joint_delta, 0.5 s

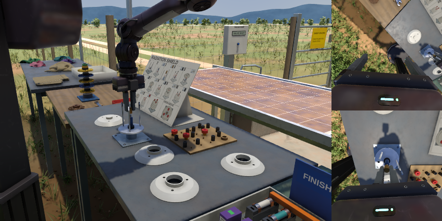R joints 83 39 -113 116 -67 -16 110, 353 -136 129, 0 0 -100, 82 -58 0, 15. L joints -25 136 32 105 -76 38 133, 461 317 444, 0 0 -100, 0 -100 0, 110. Torso joints 909. Base. Camera -511 -593 440, 89 32 -32, 34 -94 0

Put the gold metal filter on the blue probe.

R498500500498503498497485 L499501500499500500500500 B500500500
